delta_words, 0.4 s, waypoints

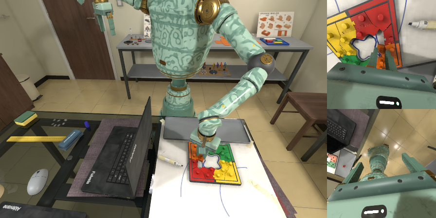R -290 183 873, 0 100 0, -65 0 76, 110. L 155 600 419, 0 100 0, -82 0 57, 21. Base. Camera 1390, -2 63 78, 100 3 0

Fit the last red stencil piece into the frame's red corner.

R right 0 L right 18 up 35 away 69 cw 2 open 3 B500500500
